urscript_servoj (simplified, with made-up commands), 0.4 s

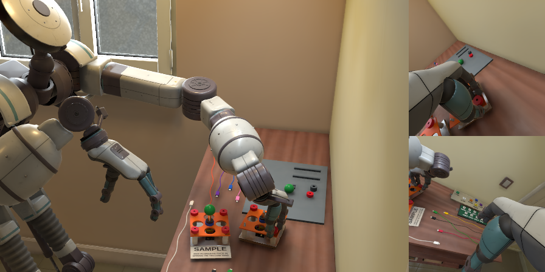R joints 83 65 -30 126 -113 98 -135, 618 -331 319, 0 0 -100, 100 0 0, 119, tips 21 -14 152, 30 130 154, 6 130 155. L joints 111 8 -98 59 66 -109 135, 875 48 71, 0 2 -100, -5 -100 -2, 27, tips 21 -34 154, 34 -81 155, 9 -81 155. Torso joints 466. Base. Camera 1216 -1279 1059, -35 82 -45, 92 40 1
right: servoj([1.4410, 1.1408, -0.5191, 2.1965, -1.9654, 1.7104, -2.3562])
right: rq_move(0)
right: set_thumb([0.021, -0.014, 0.152])
right: set_index([0.030, 0.130, 0.154])
right: set_middle([0.006, 0.130, 0.155])
left: servoj([1.9458, 0.1424, -1.7127, 1.0236, 1.1487, -1.9019, 2.3584])
left: rq_move(198)
left: set_thumb([0.021, -0.034, 0.154])
left: set_index([0.034, -0.081, 0.155])
left: set_middle([0.009, -0.081, 0.155])
set_torso([0.466])
set_base([0.000, 0.000, 0.0000])

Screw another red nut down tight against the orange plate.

right: servoj([1.4418, 1.1403, -0.5192, 2.1972, -1.9655, 1.7113, -2.3556])
left: servoj([1.9523, 0.1622, -1.7192, 1.0680, 1.1308, -1.8780, 2.3175])
left: rq_move(220)
left: set_thumb([0.022, -0.040, 0.153])
left: set_index([0.034, -0.075, 0.155])
left: set_middle([0.009, -0.074, 0.155])
set_base([0.000, 0.000, -0.0001])
